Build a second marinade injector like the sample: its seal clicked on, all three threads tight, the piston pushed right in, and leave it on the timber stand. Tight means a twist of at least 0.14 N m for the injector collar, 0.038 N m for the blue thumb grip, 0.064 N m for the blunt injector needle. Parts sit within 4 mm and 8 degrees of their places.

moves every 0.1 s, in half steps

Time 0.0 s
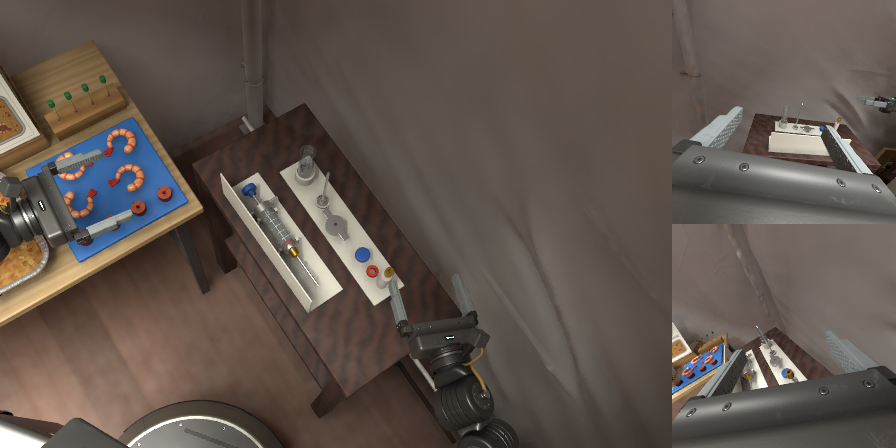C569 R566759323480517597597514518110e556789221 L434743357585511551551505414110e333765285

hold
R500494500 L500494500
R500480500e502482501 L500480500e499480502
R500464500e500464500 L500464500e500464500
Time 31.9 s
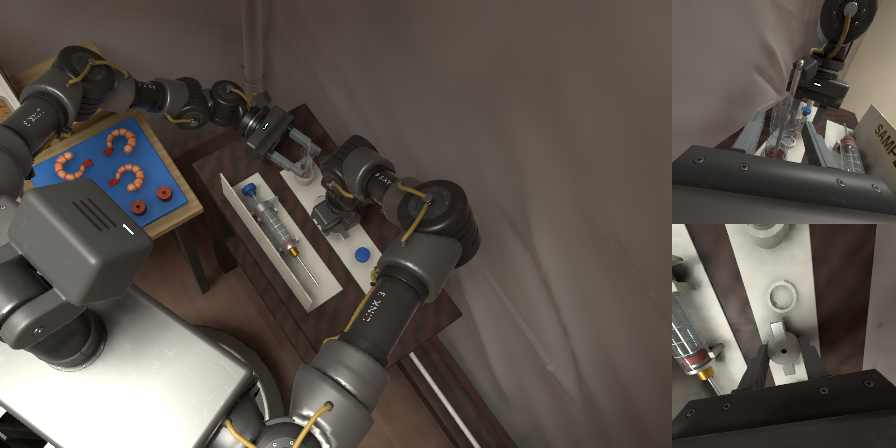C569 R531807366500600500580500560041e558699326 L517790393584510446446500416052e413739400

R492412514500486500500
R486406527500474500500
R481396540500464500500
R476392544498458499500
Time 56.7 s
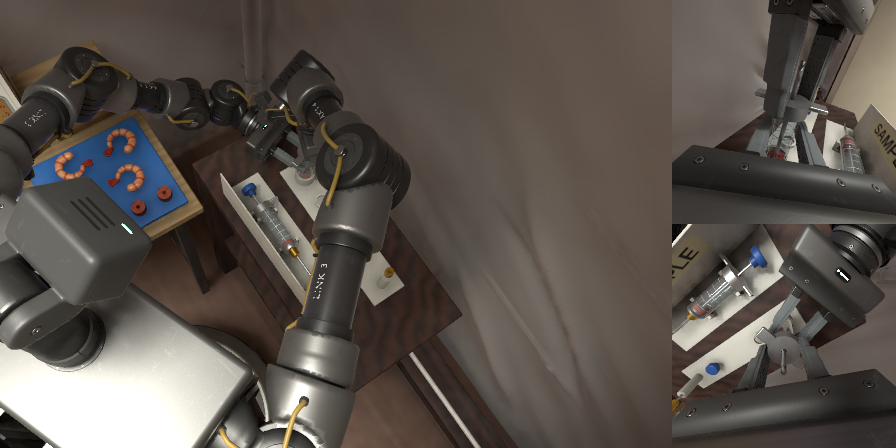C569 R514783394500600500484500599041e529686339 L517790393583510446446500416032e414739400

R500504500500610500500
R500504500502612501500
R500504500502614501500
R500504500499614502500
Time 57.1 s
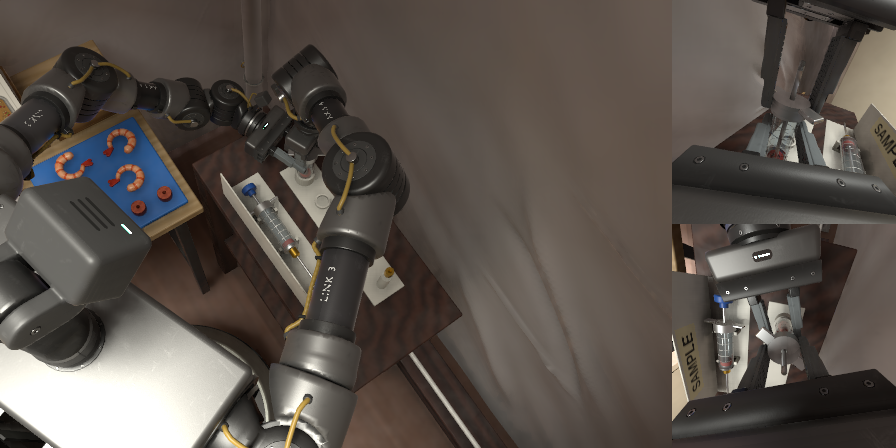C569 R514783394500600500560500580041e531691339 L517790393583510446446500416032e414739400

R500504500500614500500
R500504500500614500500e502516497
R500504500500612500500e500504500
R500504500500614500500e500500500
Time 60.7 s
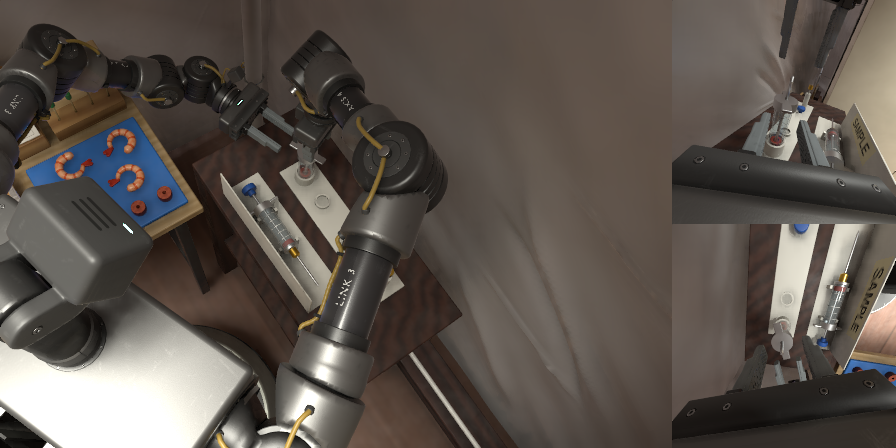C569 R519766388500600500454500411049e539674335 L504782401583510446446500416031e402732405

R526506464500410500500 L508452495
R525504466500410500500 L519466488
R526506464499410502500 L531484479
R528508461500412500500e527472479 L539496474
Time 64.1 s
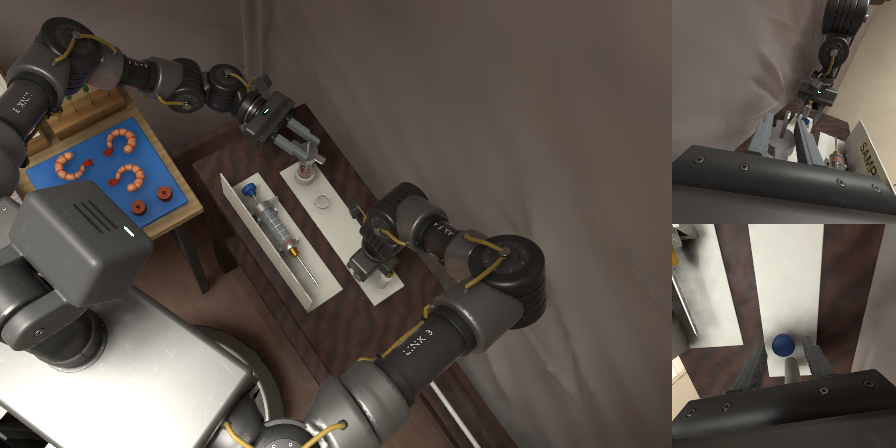C569 R548807342500600500571500571049e579698306 L517776393583510446445500416030e409729407

R498506499500500500460
R500500500500500500460
R500500500500500500467
hold
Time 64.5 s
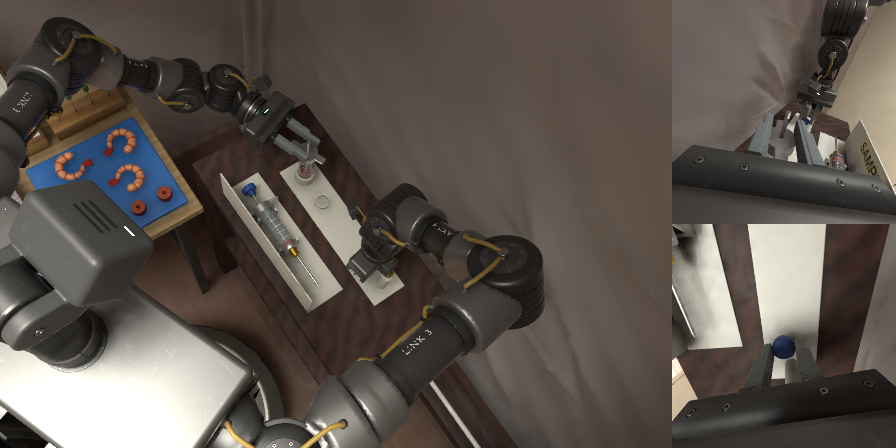C569 R548807342500600500571500571030e579699306 L517776393583510446445500416030e409729407

R500494500
R500470500
R498442503
R493428512500494500500
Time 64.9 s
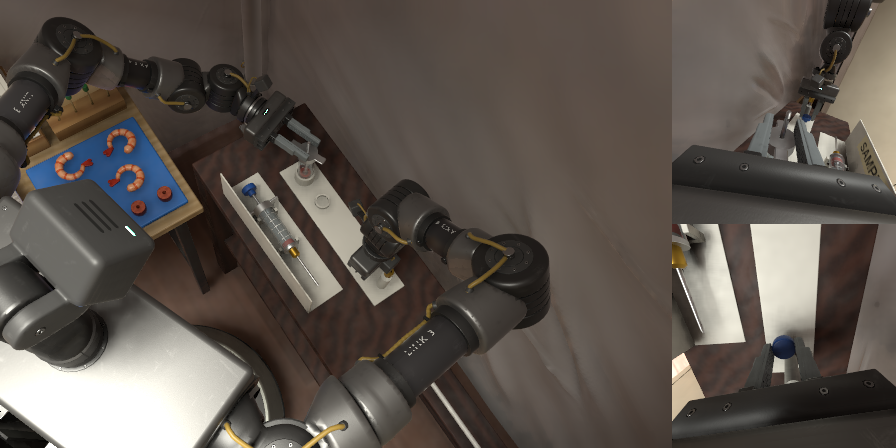C569 R548801343500600500571500571030e580694306 L517776393583510446445500416030e409729407

R484426523498488499500
R476418540498480499500
R471408553500474500500
R468402558499470502500
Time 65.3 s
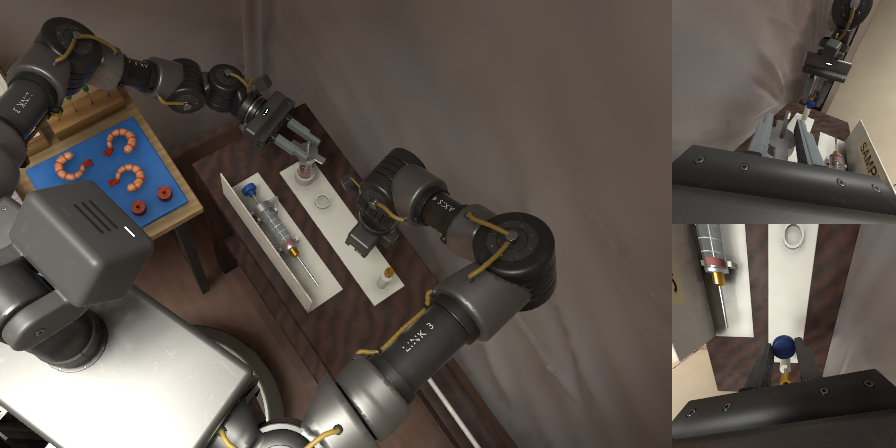C569 R544784350500600500560500580030e576682309 L517776393583510446445500416030e409729407

R466402557499470502500e456426532
R467410555500472500500
R468424553500476500500
R463446557500480500500
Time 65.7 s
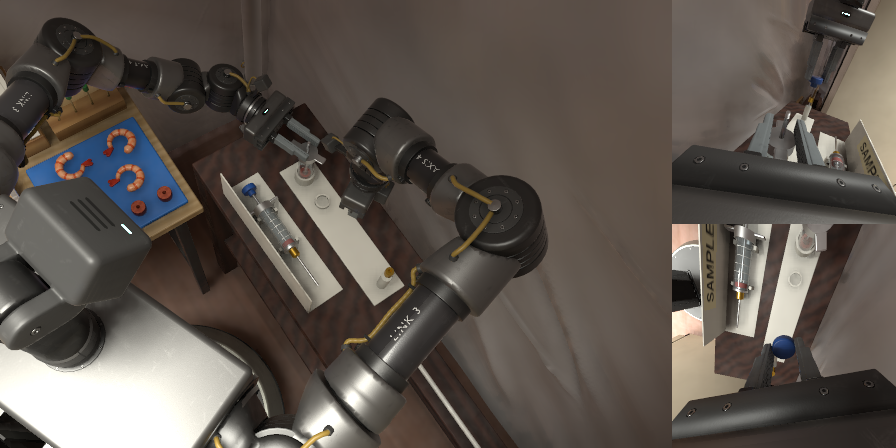C569 R537765362500600500543500590030e567668316 L517776393583510446445500416030e409729406

R457464565500484500500
R452484569500486500500
R451496571500490500500
R451502571501492498500
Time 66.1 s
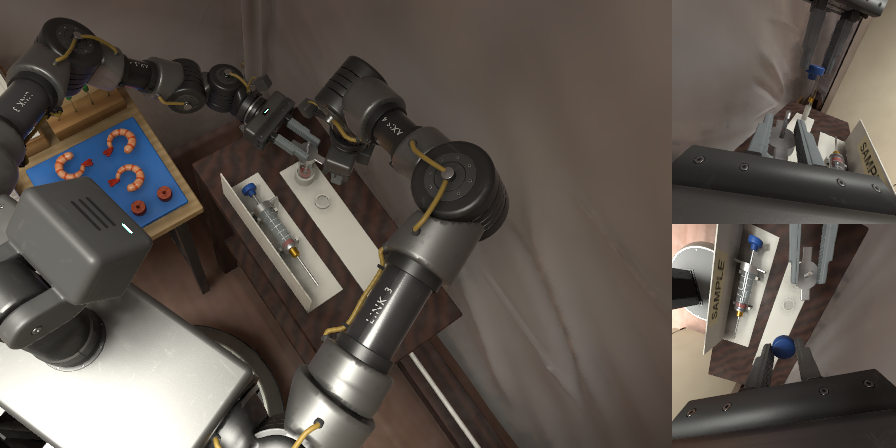C569 R527760376500600499533501594030e553666326 L517776393583510446445500416030e409729406

R451504571503492499500
R452504565503492499500
R455504559502492501500
R465508547500494500500
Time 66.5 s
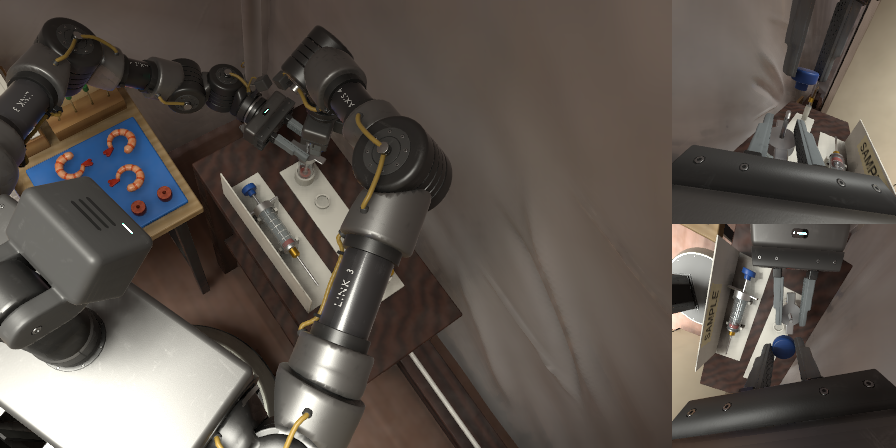C569 R518761390500600500528501596030e536670335 L517776393583510446445500416030e409729406

R479512532500496500500
R491518515
R498520503
R501514498
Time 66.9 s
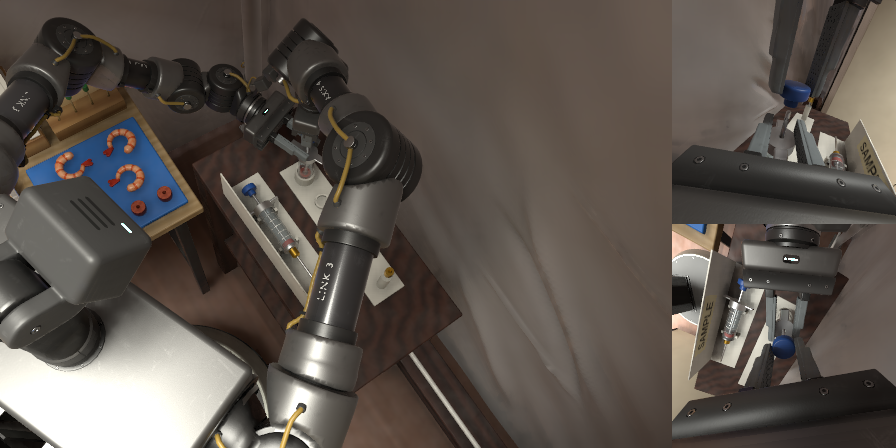C569 R514765395500600499526501597030e530674338 L517776393583510446445500416030e409729406

hold
hold
hold
hold
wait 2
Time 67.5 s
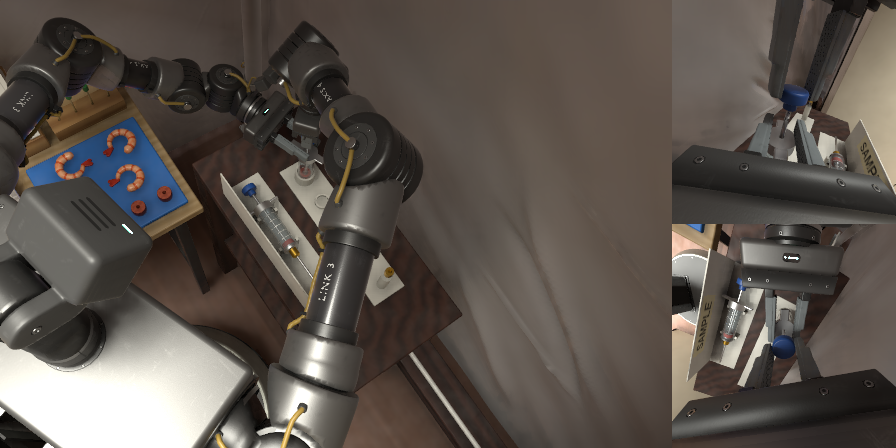C569 R515765395500600500526501597030e530674338 L517776393583510446445500416030e409729406

R501504498501476498500
R501506498501454498500
R498506499500442500500 L500500500
R500504500500440500500
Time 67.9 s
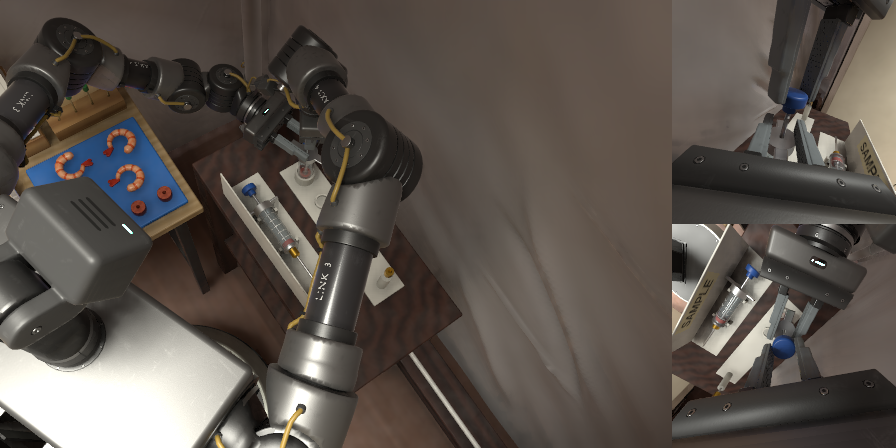C569 R515766394500600500494500600030e530673337 L517776393583510446445500416030e409729406

R500504500500440500500
R500504500500442500500
R498508499500452500500
R498510499500464500500
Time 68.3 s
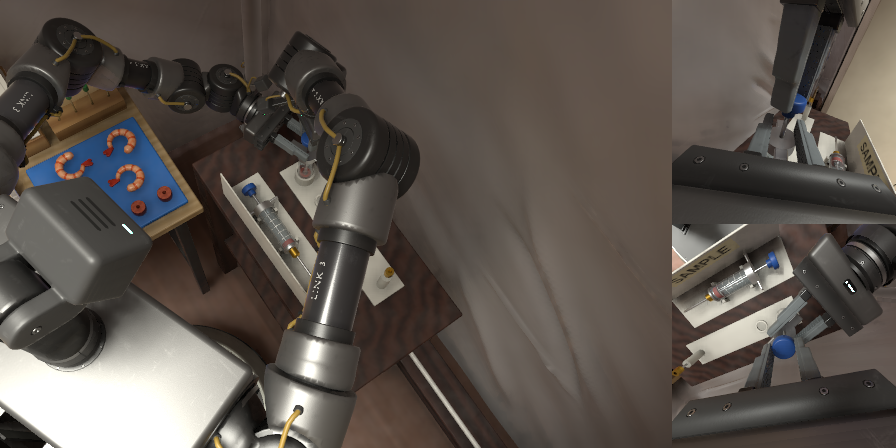C569 R514768394501600500457500590030e528671337 L517776393583510446445500416030e409729406

R500506500500480500500
hold
hold
L500500500500500500470
hold
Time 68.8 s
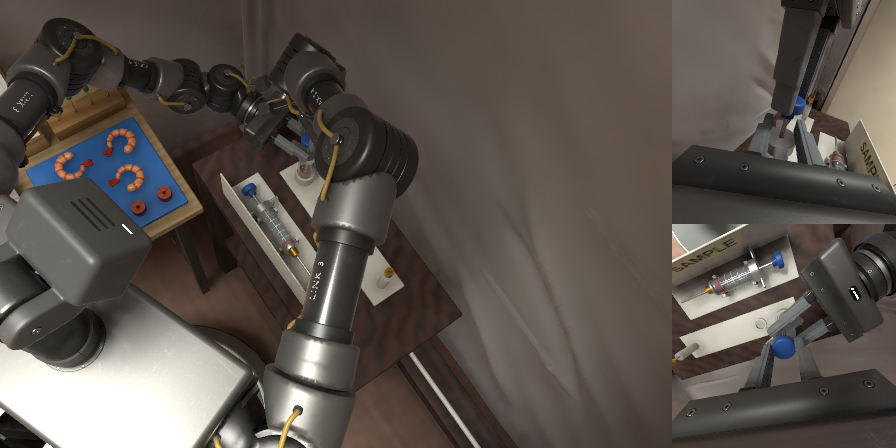C569 R515768394501600500451500587030e527671338 L517776393583510446445500416030e409729406

hold
hold
hold
hold
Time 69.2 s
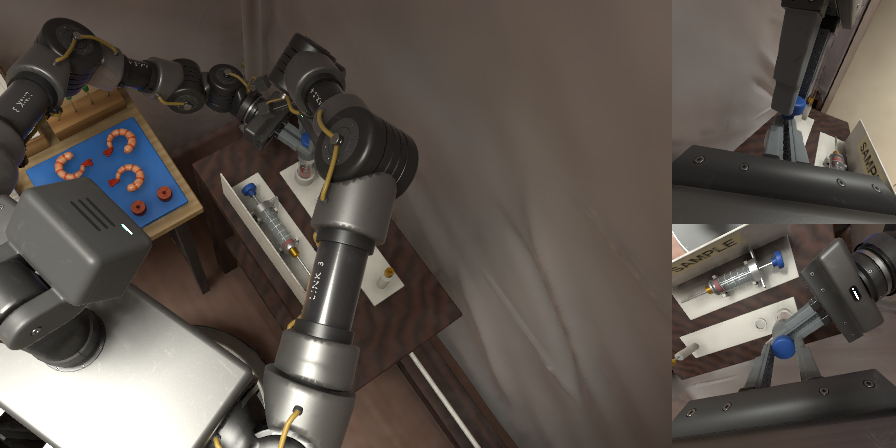C569 R514768394501600500451500587030e527671338 L517776393583510446445500416005e409729406

R501504498500506500500
R501504498502526501500
R501504498502550501500
R502504501500580500500
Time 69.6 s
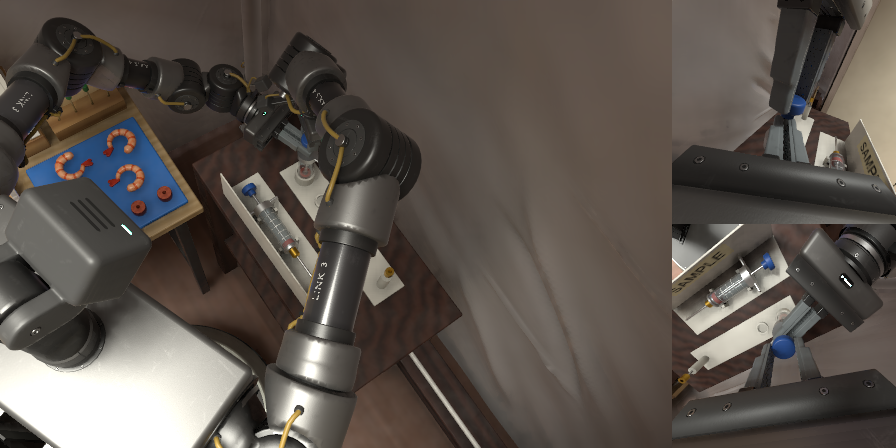C569 R515768394500600500474500597030e529672337 L517776393583511446445500416005e409728406

R500504500499602502500
R500504500500612500500
R500504500500616500500
R501504498502616501500
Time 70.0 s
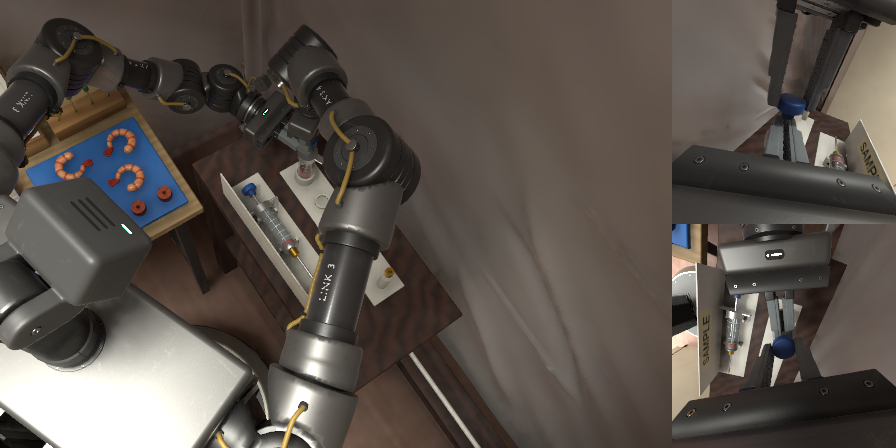C569 R514768394500600500551500586030e530677338 L517776393583510446446500416005e409729406

R501504498502614501500
R501504498500614500500
R500504500500614500500e499512502
R500504500500614500500e500502500
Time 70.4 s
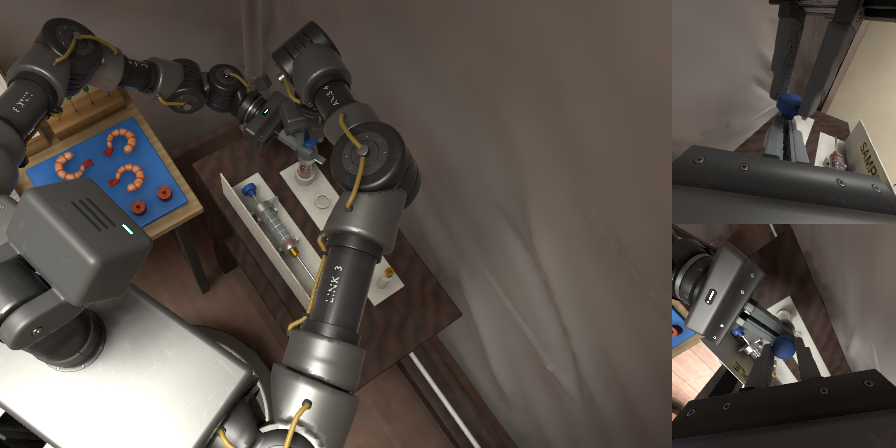C569 R514768394500600500597500522030e532681338 L517776393583510446445500416005e409729406

R500504500500614500500e500500500
R500504500500616500500e500502500
R500504500500614500500e500502500
R500504500500614500500e500502500
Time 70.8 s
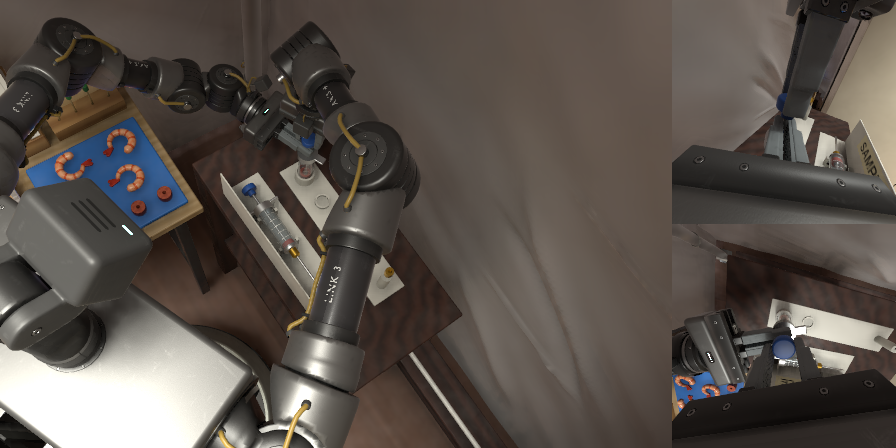C569 R514768394501600500583500444030e532681338 L517776393583510446446500416005e409729406

R500504500500614500500e500502500
R500504500500616500500e503502499
R500504500502616501500e502508501
R500504500502614501500e502508501
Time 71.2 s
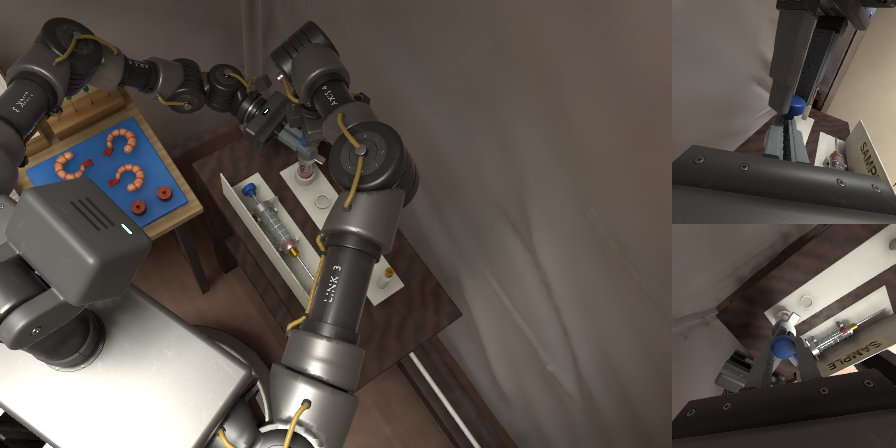C569 R514768394501600500515500401030e532681338 L517776393583510446445500416005e409729406

R500504500501614503500e500500500
R500504500502614501500e500502500
R500504500500614500500e500504500
R502504501500616500500e500502500
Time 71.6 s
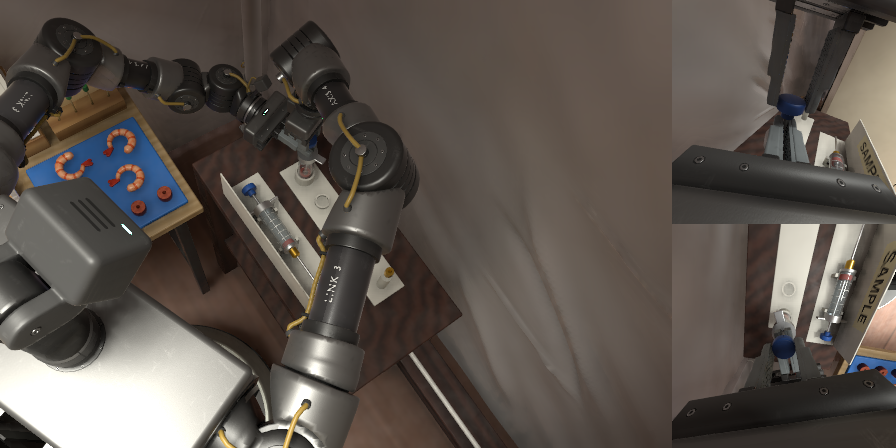C569 R514768394500600500438500421030e532681338 L517776393583510446445500416005e409729406

R502504501500616500500e500502500
R500504500500614500500e503502499
R500504500500614500500e503502499
R500504500500614500500e503504499
